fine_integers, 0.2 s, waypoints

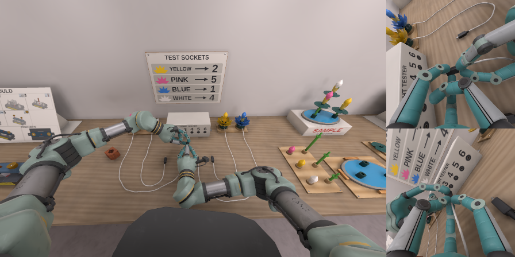R 530 72 924, 99 10 -11, -11 -1 -99, 2, tips 0 -7 145, 8 4 145, -9 5 145. L 558 84 930, 12 -76 -64, -99 -15 0, 20, tips 0 -28 101, 12 -3 148, -12 -4 149. Base. Head 5 42. Camera 110 9 1438, 74 6 -67, 9 -100 0
52951,7224,92431,-13331,12103,-10850,231,0,-718,14501,850,436,14503,-943,514,14547,55803,8369,93025,18523,-15833,8585,1966,0,-2840,10060,1194,-295,14844,-1211,-412,14866,0,0,0,857,7340

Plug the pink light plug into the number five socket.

52958,7218,92380,-13352,12134,-10828,0,0,-23,14147,-200,-111,13901,157,-90,13898,55798,8372,93072,18516,-15848,8593,3244,0,-2836,10062,2087,-791,14742,-2098,-909,14764,10,4,-3,852,7340
